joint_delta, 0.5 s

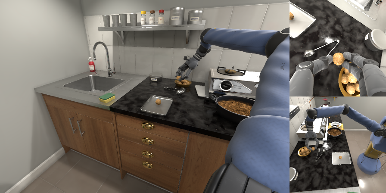R joints -5 112 -4 65 -64 49 118, 647 -944 111, 47 28 -84, 75 -63 21, 27, tips 0 -25 176, 15 25 178, -15 23 178. Torso joints 415. Base. Head -43 26. Camera 120 -72 422, 66 -61 -44, -68 -73 0

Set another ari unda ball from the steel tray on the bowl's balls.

R369529465348659634554485t500507498i500496499m500494498 B500500500 E501501
